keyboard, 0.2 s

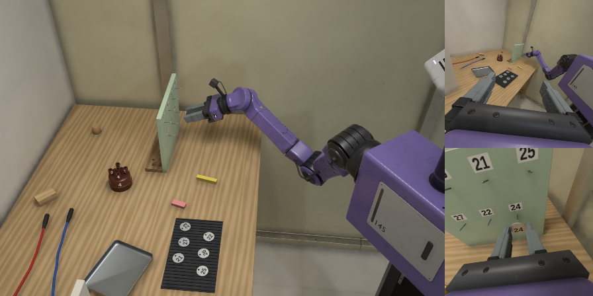R -118 953 1259, -92 39 10, 10 0 99, 31. L 127 735 348, -34 15 93, 94 -6 35, 94. Base. Camera 1057, 0 66 75, 100 0 0

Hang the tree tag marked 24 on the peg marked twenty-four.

R> x6
